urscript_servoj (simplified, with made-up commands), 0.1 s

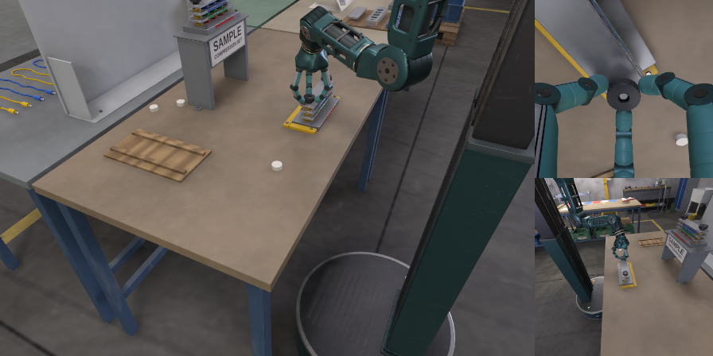R joints 28 -5 105 -24 -69 -141, 350 -188 901, -1 0 -100, -44 90 1, 35, tips 0 -27 152, 22 13 151, -22 13 152. Torso joints 828. Base. Camera -4 763 1442, 36 -67 -65, -89 -45 -2
servoj([0.4811, -0.0799, 1.8303, -0.4233, -1.1981, -2.4619])
rq_move(194)
set_thumb([0.000, -0.027, 0.152])
set_index([0.022, 0.013, 0.151])
set_middle([-0.022, 0.013, 0.152])
set_torso([0.828])
set_base([0.000, 0.000, 0.0000])

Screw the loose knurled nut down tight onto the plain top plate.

servoj([0.5601, -0.1150, 1.8637, -0.1615, -1.0648, -2.8988])
rq_move(199)
set_thumb([0.000, -0.024, 0.152])
set_index([0.022, 0.012, 0.152])
set_middle([-0.020, 0.011, 0.153])
set_base([0.000, 0.000, 0.0002])
